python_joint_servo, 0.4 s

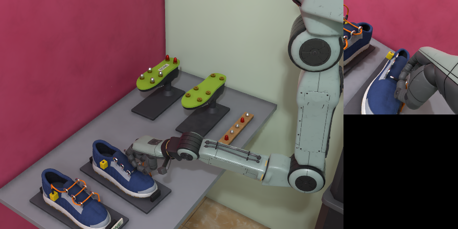R joints -23 -13 111 -20 -44 30, 537 161 885, 33 11 -94, 94 2 33, 0, tips 22 46 129, 25 65 131, 8 52 78, -13 50 70. Torso joints 739. Base. Camera -248 897 1928, 52 -60 -61, -76 -65 -1
arm.servo_j([-0.404, -0.220, 1.930, -0.343, -0.773, 0.521])
arm.gripper.move(0.000)
arm.move_thumb(0.022, 0.046, 0.129)
arm.move_index(0.025, 0.065, 0.131)
arm.move_middle(0.008, 0.052, 0.078)
arm.move_ring(-0.013, 0.050, 0.070)
torso.move(0.739)
base.move(0.000, 0.000, 0.000)

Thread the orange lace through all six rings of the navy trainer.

arm.servo_j([-0.355, -0.200, 1.998, -0.174, -0.865, 0.418])
arm.move_thumb(0.022, 0.049, 0.128)
arm.move_index(0.026, 0.062, 0.129)
arm.move_middle(0.008, 0.054, 0.076)
arm.move_ring(-0.013, 0.052, 0.068)
